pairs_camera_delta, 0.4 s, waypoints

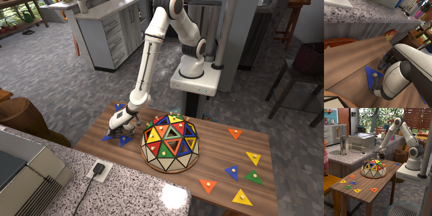R -220 168 931, 5 72 69, -99 11 -5, 13, tips 24 42 155, 24 91 156, 9 61 105, -14 57 94, -30 55 85. Base. Camera 789, -4 -71 -70

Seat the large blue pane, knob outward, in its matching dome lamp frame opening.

position x=+0 y=+8 z=+6 rotation rx=+0.0 ry=-0.2 rz=+0.5 grip=-1 thumb thumb_x=+0 thumb_y=+2 thumb_z=+0 index index_x=+0 index_y=-1 index_z=+0 middle middle_x=+0 middle_y=+0 middle_z=+0 ring ring_x=+0 ring_y=+1 ring_z=+0 little little_x=+0 little_y=+0 little_z=+0
